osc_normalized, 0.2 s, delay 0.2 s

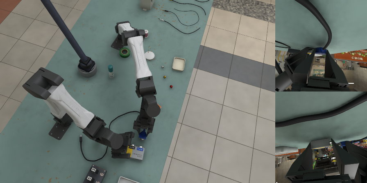R 401 -299 16, 69 20 -70, -27 96 1, 61. L 434 -197 27, 19 -69 -70, 97 24 4, 33. Camera 534 -512 1060, -19 43 -88, 90 44 2

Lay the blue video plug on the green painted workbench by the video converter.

[0.002, 0.000, -0.001, 0.004, -0.007, -0.019, -0.36, 0.003, -0.008, -0.016, -0.001, 0.000, -0.023, 0.38]
